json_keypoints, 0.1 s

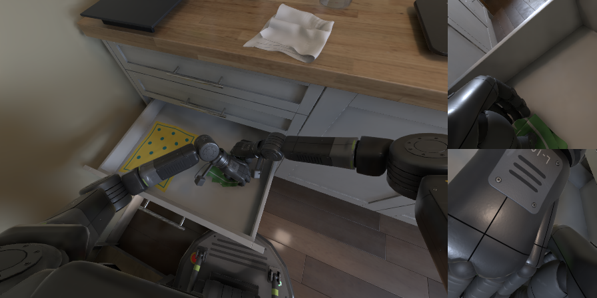R 496 61 490, 0 1 -100, 27 96 1, 24, tips 15 27 124, 21 66 125, 4 66 125, -13 67 122, -28 68 109. L 404 63 493, 0 0 -100, 14 99 0, 23, tips 15 -27 124, 21 -65 126, 4 -66 125, -13 -66 122, -28 -68 109. Base. Head 14 46. Camera 210 20 1153, 44 17 -88, 23 -97 -7
{"right": {"points": [495.9, 59.1, 609.6, 490.4, 39.5, 489.3, 502.1, 82.0, 489.9], "thumb": [15.2, 26.9, 124.2], "index": [20.7, 66.0, 125.4], "middle": [3.6, 66.0, 125.3], "ring": [-12.6, 66.5, 121.6], "little": [-28.0, 68.5, 109.2]}, "left": {"points": [404.2, 63.3, 613.0, 407.4, 84.2, 492.9, 401.2, 41.3, 493.1], "thumb": [15.0, -27.0, 124.3], "index": [21.0, -64.7, 125.6], "middle": [3.7, -65.9, 125.1], "ring": [-12.7, -66.3, 121.8], "little": [-27.7, -68.5, 109.2]}, "base": [0.0, 0.0, 0.000], "head": [0.244, 0.804]}

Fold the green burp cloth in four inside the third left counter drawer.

{"right": {"points": [495.6, 58.1, 606.5, 491.0, 41.3, 486.4, 500.5, 75.8, 486.6], "thumb": [15.2, 30.2, 124.2], "index": [20.6, 61.0, 125.4], "middle": [3.6, 60.9, 125.4], "ring": [-12.6, 61.4, 121.7], "little": [-27.5, 63.3, 109.2]}, "left": {"points": [403.7, 63.4, 611.9, 406.4, 80.0, 491.8, 401.4, 45.7, 492.0], "thumb": [15.0, -31.0, 124.3], "index": [21.0, -58.5, 125.6], "middle": [3.7, -60.8, 125.1], "ring": [-12.7, -60.7, 121.8], "little": [-27.7, -63.3, 109.2]}}
